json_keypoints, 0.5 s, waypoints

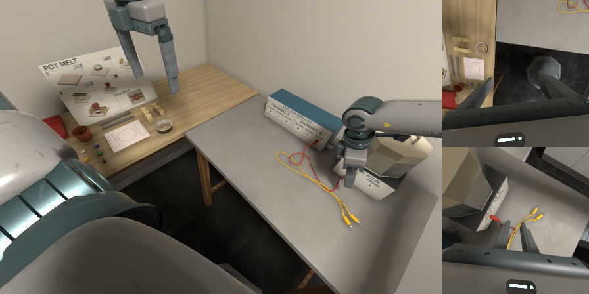R 616 -132 956, 3 -34 -94, -100 -7 0, 28. L 381 436 1244, 0 0 -100, 0 -100 0, 128. Camera 119 47 1482, 54 37 -76, 57 -82 0
{"right": {"points": [612.7, -91.6, 1069.2, 639.5, -130.8, 956.4, 592.1, -134.2, 956.3]}, "left": {"points": [381.7, 436.6, 1363.9, 381.5, 362.4, 1244.0, 381.5, 510.4, 1243.7]}}

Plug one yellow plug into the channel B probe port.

{"right": {"points": [567.6, -159.6, 1038.1, 573.4, -206.7, 925.4, 529.7, -188.0, 925.3]}, "left": {"points": [381.8, 436.6, 1363.6, 381.6, 362.4, 1243.8, 381.6, 510.4, 1243.5]}}
